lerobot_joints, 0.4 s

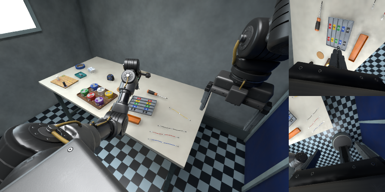R joints 148 -11 -131 95 -28 52 -155, 455 39 474, 0 0 -100, 0 -100 0, 110. L joints 40 20 17 84 7 -107 -102, 621 545 249, 31 17 -94, -89 -30 -35, 3. Torso joints 828. Camera 116 55 754, 59 49 -64, 64 -77 0
{"right_j1.pos": 147.7, "right_j2.pos": -11.5, "right_j3.pos": -131.0, "right_j4.pos": 94.6, "right_j5.pos": -28.4, "right_j6.pos": 52.0, "right_j7.pos": -155.3, "right_grip.pos": 100, "left_j1.pos": 39.7, "left_j2.pos": 19.7, "left_j3.pos": 16.9, "left_j4.pos": 83.9, "left_j5.pos": 7.3, "left_j6.pos": -107.0, "left_j7.pos": -102.2, "left_grip.pos": 3, "t1.pos": 827.9}

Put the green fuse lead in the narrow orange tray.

{"right_j1.pos": 147.7, "right_j2.pos": -11.5, "right_j3.pos": -131.0, "right_j4.pos": 94.6, "right_j5.pos": -28.4, "right_j6.pos": 52.0, "right_j7.pos": -155.3, "right_grip.pos": 100, "left_j1.pos": 27.7, "left_j2.pos": 19.5, "left_j3.pos": 24.9, "left_j4.pos": 97.1, "left_j5.pos": 10.2, "left_j6.pos": -106.8, "left_j7.pos": -111.7, "left_grip.pos": 0, "t1.pos": 827.7}
